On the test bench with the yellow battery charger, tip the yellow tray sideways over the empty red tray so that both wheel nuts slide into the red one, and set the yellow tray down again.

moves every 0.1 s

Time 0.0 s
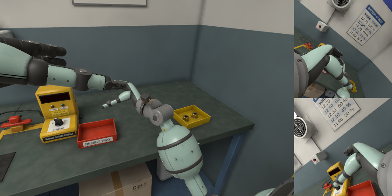C529 R462565378402517507501468595096t515488623i521606624m504606625r487607622e548621303 L477515298565527571572506431096t515512623i521394624m504394625r487393622e389522240

R501499499 L501500498
R504499504499502498500t500503501i500497501m500496500r500496500
R509499511498505495500t500507501i500493501m500493500r500493500
R514499518496509491500t500510501i500490501m500490500r500490500
R517499523495511489500t500511500i500490500m500490500r500490500
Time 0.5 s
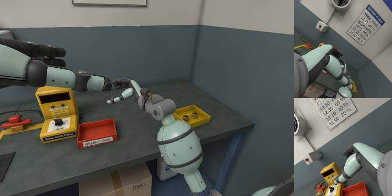C529 R466565385405526515507471596085t515497624i521596626m504597625r488598622e547620305 L477515298565527570572505431096t515512623i521394624m504394625r487393622e388522240

R520499525495512488500t500510500i500490500m500489500r500490500
R521500525494512487500t500510500i500490500m500489500r500490500e490485523
R520500521495511488500t500511500i500490500m500489500r500489500
R517501516496510490500t500511500i500490500m500489500r500489500
R514501513496508491500t500511500i500489500m500489500r500489500e509484520
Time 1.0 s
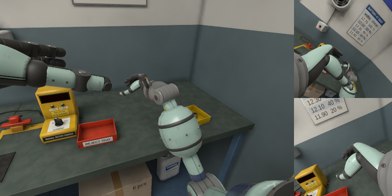C529 R476567397417547529520477595051t515513624i521580626m504580625r488580622e546614315 L477515298565527570572505431096t515512623i521394624m504394625r487393622e389522240

R514500513496508491500t500510500i500489500m500489500r500489500e538471531
R518501516496509490500t500510500i500495500m500495500r500495500e554458537
R523504518495511489500t500502500i500495500m500495500r500495500e546454534 L503499499
R525505518495512488500t500503500i500496500m500496500r500496500e529458527
R525505518495512487500i500497500m500499500e515464522
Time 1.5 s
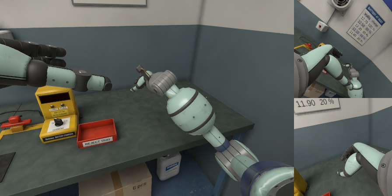C529 R486570407435565539534479592032t515522624i521569626m504570625r488570622e568595330 L477515298565527570572505431096t515512623i521394624m504394625r487393622e388522240

R524506517494512487500t501511498i500494499m500497499e506468519
R525507516494512487500t500502500i500499500m500499500e501471517
R526508515494512487500i500501500e498473516
R526509514494512487500e495477514
R526509513494512487500e491479513
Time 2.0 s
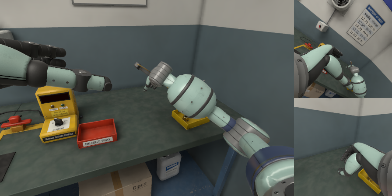C529 R500576416462582543548478585028t515525624i521569625m504569625r488569622e575579337 L477515298565527570572505431096t515512623i521394624m504394625r487393622e388522240

R525510512494512487500e489481512
R525512511495513487500e487482512
R524514509495513487500e486484511
R525513509494512487500e484486510
R524514508494512487500e482487510
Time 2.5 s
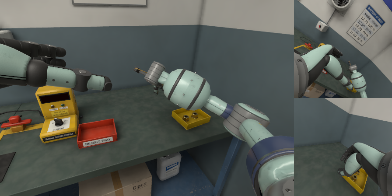C529 R514583422493592539561473575028t515525624i521569625m504569625r488569622e574569341 L477515298565527570572505431096t515512623i521394624m504394625r487393622e389522240

R523516506494512487500e480491509
R522518505494512487500e478492509
R521519504494512487500e475493509
R520519503495512487500e474492509
R520520502495512487500e473493508
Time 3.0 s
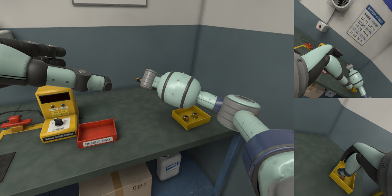C529 R527593425524593528568463563028t515525624i521569625m504569625r488569622e568562345 L477515298565527570572505431096t515512623i521394624m504394625r487393622e389522240

R520521501494512488500e470494508
R518523499494512488500e465497508
R516523498495512488500e462499507
R513521497496510489500e462500506
R511515497496508491500e464502504
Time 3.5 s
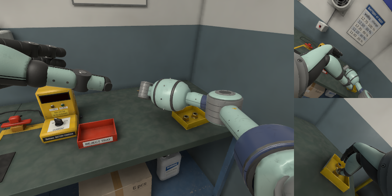C529 R536605425548587512571453552028t515525624i521569625m504569625r488569622e558560347 L477515298565527570572505431096t515512623i521394624m504394625r487393622e389522240

R506507497
R502502497
R501500497500500500500
hold
hold
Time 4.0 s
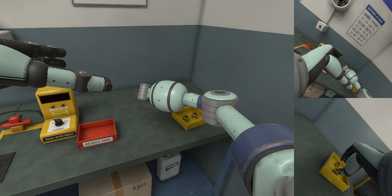C529 R537606425550586510571452551028t515525624i521569625m504569625r488569622e555560348 L477515298565527570572506431096t515512623i521394624m504394625r487393622e389522240

hold
hold
hold
R502499497
hold
hold
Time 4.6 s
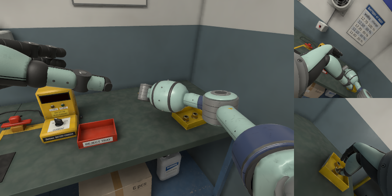C529 R537606425550586510571452551028t515525624i521569625m504569625r488569622e556560348 L477515298565527570572505431096t515512623i521394624m504394625r487393622e389522240

R501500497
R505506492
R509514487e496502500
R511522487e494501501
R509526491e488502501
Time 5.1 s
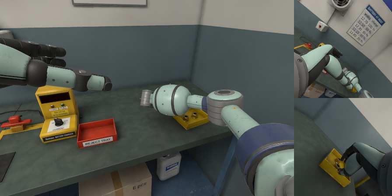C529 R540613421550586510571452551028t515525624i521569625m504569625r488569622e559559347 L477515298565527570572506431096t515512623i521394624m504394625r487393622e388522240

R507525494e484505501
R505520496t500502500i500498500m500498500r500498500e482505501
R504515496t500505500i500495500m500495500r500495500e482505501
R503510497t500505500i500495500m500495500r500495500e482505501
R502504497t500505500i500495500m500495500r500495500e482503502
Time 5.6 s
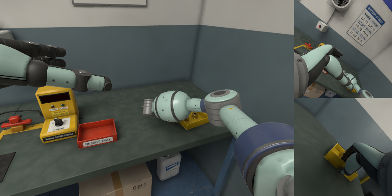C529 R542623420550586510571452551019t515529624i521564625m504564625r488564622e558560347 L477515298565527570572505431096t515512623i521394624m504394625r487393622e389522240

R501501498t500502500i500495500m500495500r500495500e482502502
R501501498t500499500i500495500m500495500r500495500e482502502
Ri500494500m500495500r500495500e482502502
Ri500494500m500495500r500495500
Ri500494500m500495500r500495500
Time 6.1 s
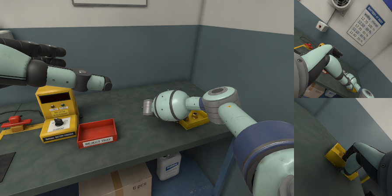C529 R542623420550586510571452551010t515531624i521556626m504556626r488557622e557558348 L477515298565527570572505431096t515512623i521394624m504394625r487393622e389522240

Ri500494500m500494500r500494500
Rt500501500i500498499m500499499r500494500
Rt501507499i500496498m500499499r500495500
Rt501509498m500500499
Rt501511497i500496498m500498499r500497500
Rt501511497i499495498m500497499r501497498
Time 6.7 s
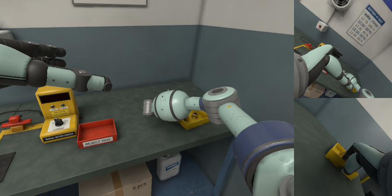C529 R542623420550586510572452551003t515534624i521551625m504552624r487550623e557558348 L477515298565527570572505431096t515512623i521394624m504394625r487393622e389522240

Rt501511497i499494498r501496498
Rt501512496r501495498
Rt501513496i500493498m500498499r500496498
Rt501514496i500492497
Rt501515495m500497499r501495498
R501498498501500500500t501516495i499491497r501495498
Rt501518494
Ri498490496r501495497
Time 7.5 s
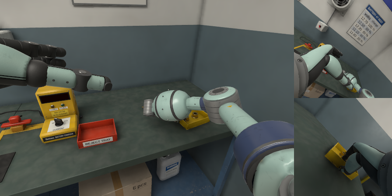C529 R542623420550586510572453551002t515534624i522551625m504550624r487549622e557558348 L477515298565527570572505431096t515512623i521394624m504394625r487393622e389522240

Rt502520492m501497498r501495497
hold
R501494498t502522491i500490495
R501486498e487496502
R499476497t502523491i499488495m500496498r502495498e488489503
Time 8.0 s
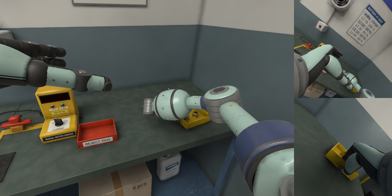C529 R542621419550586510572453551001t515535623i521550625m505550624r487549622e558556348 L477515298565527570572505431096t515512623i521394624m504394625r487393622e389522240

R496469496t502524491e488485503
R493468494t502525490i499487494e486483503
R493474494t502526489i500486493m500495497r501495497e484488503
R494483495t502528488i499484493m500493497e482495503
R497492496t502529488r501494497
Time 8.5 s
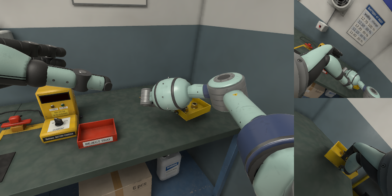C529 R539608418549586510572453551000t516535624i523550625m504550624r488549622e559547348 L477515298565527570572505431096t515512623i521394624m504394625r487393622e389522240

Rt502530486
Rt503530486i500482492m501493496
Rt503531486i501480491m501493496
R496493499500498499500t502532485i500480490
R485484501500495499500
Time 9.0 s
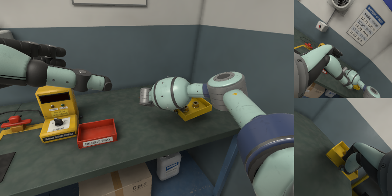C529 R538607418550586511571453552000t516536624i521550625m504548624r488547621e558546348 L477515298565527570572505431096t515512623i521394624m504394625r487393622e389522240

R473475500499491500500
R463470498499488501500i497482491
R457470494499486501500
R454473490499486502500
R452477486498486502500e473487500
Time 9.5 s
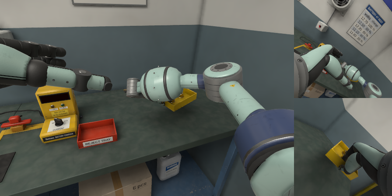C529 R518594417544588519560455567000t516535624i522550625m504549624r488547621e553539349 L477515298565527570572505431096t515512623i521394624m504394625r487393622e389522240

R452480482498486502500e470485500
R452482479499486502500e469488500
R452485477499486503500e471491499
R453487475499487503500e471496499
R454490472500488502500e470498498
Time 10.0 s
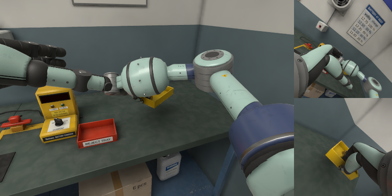C529 R492586406534590526543460581000t516535624i522550625m504549624r488547621e544532348 L477515298565527570572505431096t515512623i521394624m504394625r487393622e389522240

R455491471500488502500
R455493469499488502500
R456493468499488503500
R457495466499488504500
R458496466498489505500
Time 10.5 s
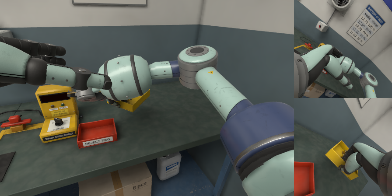C529 R467583390523592531526464590000t516536624i522550625m504549624r488547621e533529347 L477514298565527570572505431096t515512623i521394624m504394625r487393622e389522240

R459496465497489506500
R461497463496489507500t501532484m501492495
R462498462495489508500
R464498462493489510500
R467499462491489511500
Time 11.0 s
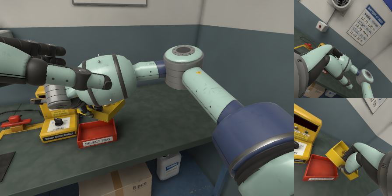C529 R445583371504597524511475596000t516536624i522550625m506549624r488547621e524528345 L477515298565527570572505431096t515512623i521394624m504394625r487393622e389522240

R471500463490489512500
R475500465489490512500
R480500470490491511500
R485500476491493509500
R491500483494495507500
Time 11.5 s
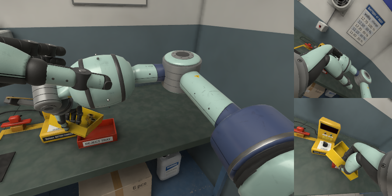C529 R432584354482598504497495600000t516536624i522550625m506549624r488547621e523532345 L477515298565527570572505431096t515512623i521394624m504394625r487393622e389522240

hold
R501498497
R502498498500500500500
hold
hold
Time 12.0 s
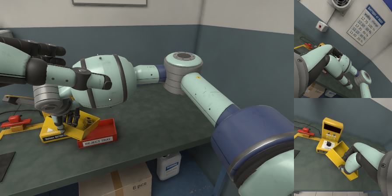C529 R430584352479598501495498600000t516536624i522550625m506549624r488547621e524532345 L477515298565527570572505431096t515512623i521394624m504394625r487393622e389522240

R503493501497499504500
R505488504492499507500
R508484508489498510500
R510484509487497511500t500532484i497482491
R510485510486497512500
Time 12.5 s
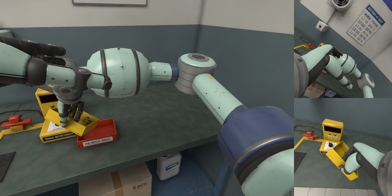C529 R432578354467593485491513599000t516536624i522550625m506549624r488547621e535534348 L477515298565527570572505431096t515512623i521394624m504394625r487393622e389522240

R509487511485497512500
R510490513485497512500
R511492513486497511500
R511494514486496511500
R511495514485496511500
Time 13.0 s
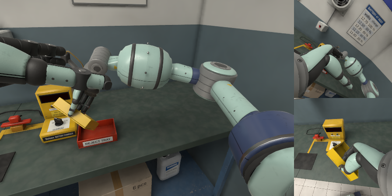C529 R436573361451576458481537591000t517536623i522551625m506548623r488546621e549540349 L477515298565527570572505431096t515512623i521394624m504394625r487393622e389522240

R512497514485496511500t499532484r500498499
R512498514485496511500
R512500514485497512500
R512501514485497512500
R513503514486497512500
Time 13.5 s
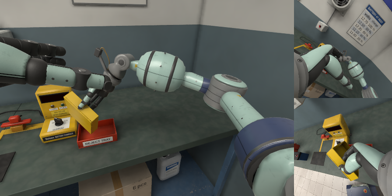C529 R442572368441550436466556575000t517536623i522551625m506548623r488546620e557549348 L477515298565527570572505431096t515512623i521394624m504394625r487393622e389522240

R512503513486497512500
R512504512486497512500
R512504512486497512500
R512504511487498511500
R512504510489499510500
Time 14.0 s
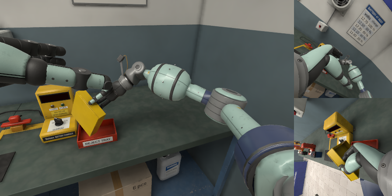C529 R447574376438519424450565557000t517536623i522551625m506548623r488545620e559559347 L477515298565527570572505431096t515512623i521394624m504394625r487393622e389522240

R511503508490500510500
R509503506490500509500
R508503505491499508500
R507502505492499508500
R506502504492500508500
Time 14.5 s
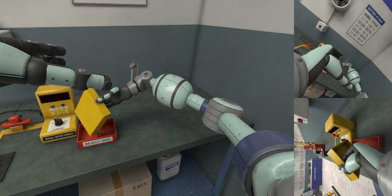C529 R451575380437495422439565545000t517536623i522551625m506548623r488545620e558566346 L477515298565527570572505431096t515512623i521394624m504394625r487393622e389522240

R504502502492500507500
R503501499493500507500t498532484i497480490r500500501
R503500499493500508500
R502501498492500508500
R502500498492500507500r500497498
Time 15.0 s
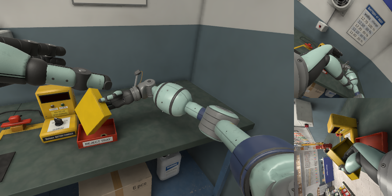C529 R453576382439476424431563536000t516536623i522551625m506548623r488545621e556573344 L477515298565527570572505431096t515512623i521394624m504394625r487393622e389522240

R501500498492500507500
R501500497492500508500
R501500496492500508500
R502499497492500507500
R501499497492500508500
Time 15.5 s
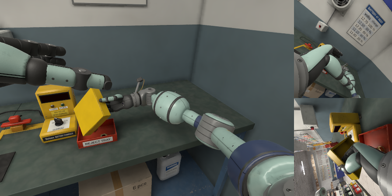C529 R453576382443458429423558526000t516536624i522551625m506547622r488544620e553578342 L477515298565527570572505431096t515512623i521394624m504394625r487393622e389522240

R500500496491500509500
R501501496491500508500m499494498r501499500
R501500496492500507500
hold
R501498497499500502500
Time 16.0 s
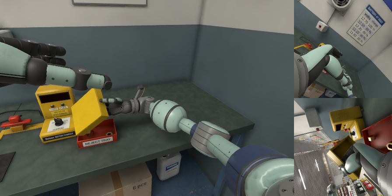C529 R453576382449442436417552519000t516536624i522550625m504547623r488544621e550584340 L477515298565527570572505431096t515512623i521394624m504394625r487393622e389522240

R501498498500500501500
hold
R502498497
hold
hold
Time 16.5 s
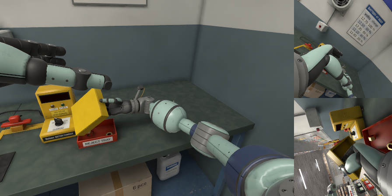C529 R453576382450441436416552518000t516536624i522550625m504547623r488544621e550584340 L477515298565527570572505431096t515512623i521394624m504394625r487393622e389522240

R505495502504502496500
R509493507509503491500
R512491510512503488500
R512492510513503487500
R512492510514504487500e499473510
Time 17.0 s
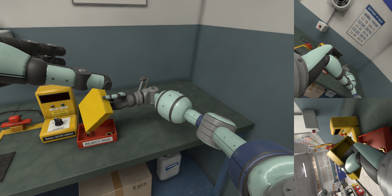C529 R456575386439461431426560530000t516536624i522550625m504547623r488544621e555576343 L477515298565527570572505431096t515512623i521394624m504394625r487393622e389522240

R512492510514505487500
R512491510514505487500
R512491509514505487500
R512491509514505487500t497532484m501495497r501498498
R513492509513505487500
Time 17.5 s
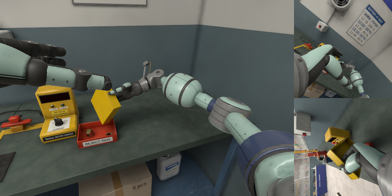C529 R461573392428495431445565552000t516536624i522550625m504547623r488544620e564564345 L477515298565527570572505431096t515512623i521394624m504394625r487393622e389522240

R513492509513505487500
R513492509514505487500
R514493509514505487500r500499499
R515494510513506487500
R517496511512507487500
